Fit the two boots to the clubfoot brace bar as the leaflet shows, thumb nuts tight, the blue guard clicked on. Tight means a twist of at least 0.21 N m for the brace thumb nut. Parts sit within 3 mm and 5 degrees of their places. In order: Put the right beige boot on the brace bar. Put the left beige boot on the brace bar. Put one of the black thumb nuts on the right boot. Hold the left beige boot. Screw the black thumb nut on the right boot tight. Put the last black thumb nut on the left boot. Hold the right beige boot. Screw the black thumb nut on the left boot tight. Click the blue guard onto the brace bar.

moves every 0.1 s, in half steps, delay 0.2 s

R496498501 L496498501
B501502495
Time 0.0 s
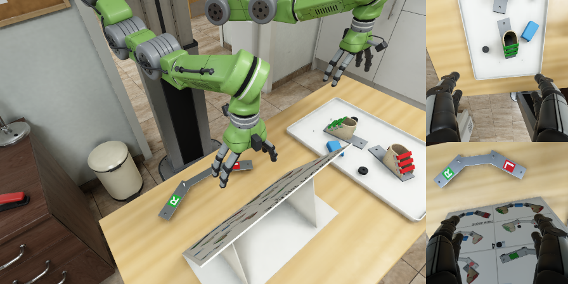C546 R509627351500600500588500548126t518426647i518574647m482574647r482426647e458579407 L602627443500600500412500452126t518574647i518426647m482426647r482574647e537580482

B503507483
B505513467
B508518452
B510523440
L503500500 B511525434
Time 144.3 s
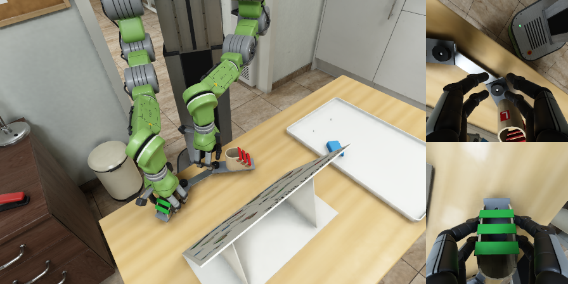C546 R452671353501600500411501546039t519473645i518528645m482528645r482473645e434609428 L482666388500600500516500599033t518525647i518476647m482475647r482525647e512605459

L510498484498380501500
L511500488498390501500
L508508493500430500500
L506514498500474500500
L503518500
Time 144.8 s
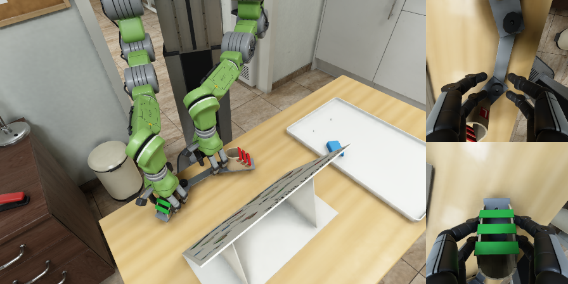C546 R452671353501600500411501546039t519473645i518528645m482528645r482473645e434609428 L484666384499600500422500563034t518525647i518475647m482475647r482525647e512602456

L500516503
L500510503
hold
hold
Lm500509500r500491500
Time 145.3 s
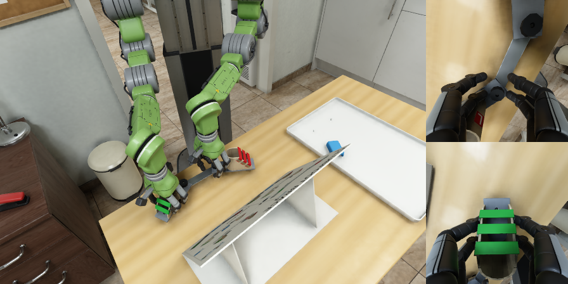C546 R452671353501600500411501546039t519473645i518528645m482528645r482473645e434609428 L484670384499600500419500559034t518525647i518475647m482475647r482525647e512604456

Lm500519494r500481494
Lm500520493r500480493
Lm500519492r500481492
Lm500519492r500481492
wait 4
L495498504500534500500
L492498509500568500500
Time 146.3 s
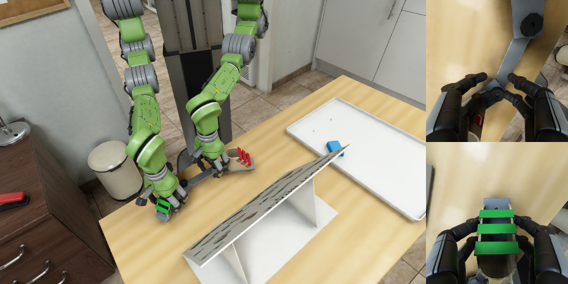C546 R452671353501600500411501546039t519473645i518528645m482528645r482473645e434609428 L484670384499600500419500559034t518525647i518475647m482482646r482519646e512604456

L494498511500580500500
L495498512500582500500
L495498512500582500500
L496498514500578500500
L498498510500550500500
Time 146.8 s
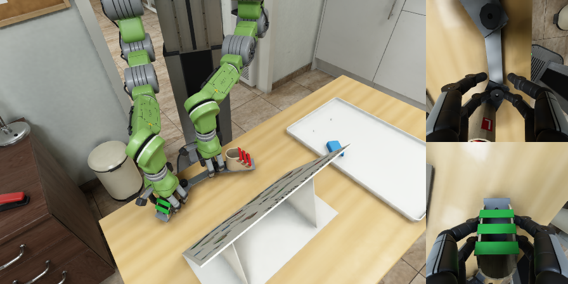C546 R452671353501600500411501546039t519473645i518528645m482528645r482473645e434609428 L483670386499600500469500595034t518525647i518475647m482482646r482519646e512606458

hold
hold
hold
L501498507500532500500
L501498510500560500500
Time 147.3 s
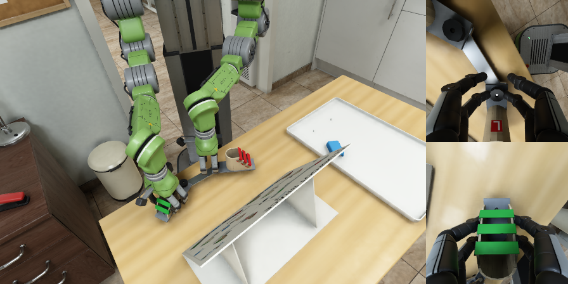C546 R452671353501600500411501546039t519473645i518528645m482528645r482473645e434609428 L483670387499600500497500600034t518525647i518475647m482482646r482519646e512607458

L501498510500546500500
L501498504
L500498503500504500500
L498498501
L498498501500504500500
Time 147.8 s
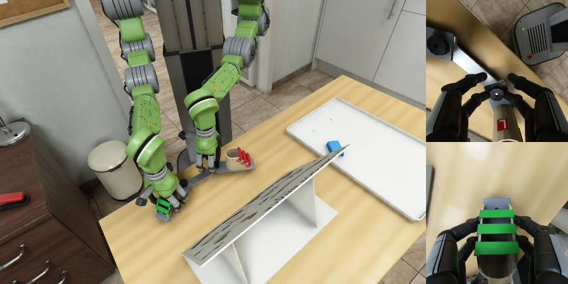C546 R452671353501600500411501546039t519473645i518528645m482528645r482473645e434609428 L483670388499600500526500597034t518525647i518475647m482482646r482519646e513608460

Re500500500 L498498504500520500500e501516502
L500498506498534501500
L500500506500526500500
L498498504500512500500
hold
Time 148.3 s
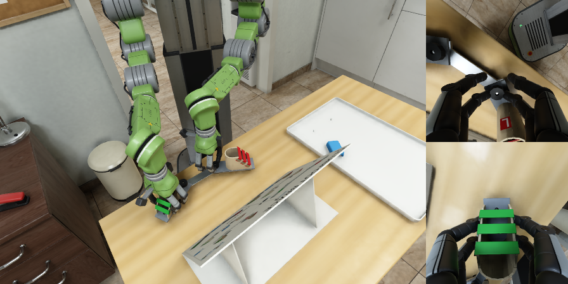C546 R452671353501600500411501545039t519473645i518528645m482528645r482473645e434609429 L483670389499600500541500591034t518525647i518475647m482482646r482518645e513611460

hold
hold
Lm500489500r500510500
Lm500489499r500511499
hold
L500500500m500493500r500507500
